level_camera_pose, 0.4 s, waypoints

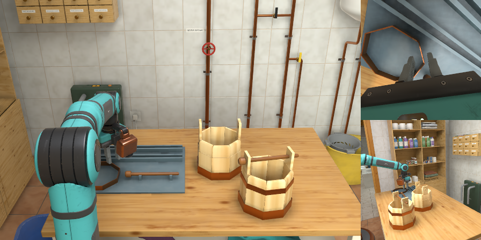R -262 771 1197, 0 100 0, 72 0 70, 30. Camera 829, -1 46 89, 100 2 0
R435693549500600500572500570030

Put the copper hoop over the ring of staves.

hold
